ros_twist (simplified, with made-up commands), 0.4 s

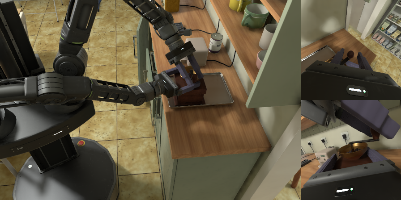R 196 655 908, 2 100 -3, 100 -2 0, 108. L 271 619 968, 75 13 -64, 17 -98 0, 51. Camera 853 70 1692, -58 34 -74, 51 86 0

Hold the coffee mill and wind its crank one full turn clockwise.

right_twist: {linear: {x: 0.001, y: 0.000, z: 0.000}, angular: {x: 0.00, y: 0.00, z: 0.00}}
right_gripper: {position: 0.110}
left_twist: {linear: {x: -0.008, y: -0.001, z: 0.020}, angular: {x: 0.00, y: 0.00, z: 0.00}}
left_gripper: {position: 0.060}
